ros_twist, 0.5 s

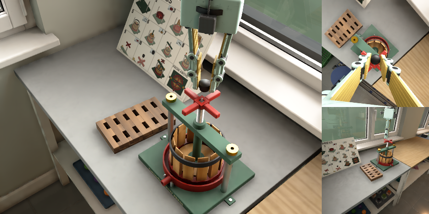R 822 48 328, 0 0 -100, 56 -83 0, 28. Base. Camera 319 -409 906, 44 55 -71, 78 -63 -1

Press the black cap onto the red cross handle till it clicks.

twist: {linear: {x: -0.041, y: -0.030, z: -0.016}, angular: {x: 0.00, y: 0.00, z: 0.00}}
gripper: {position: 0.010}
cmd_vel: {linear: {x: 0.000, y: 0.000}, angular: {z: 0.000}}
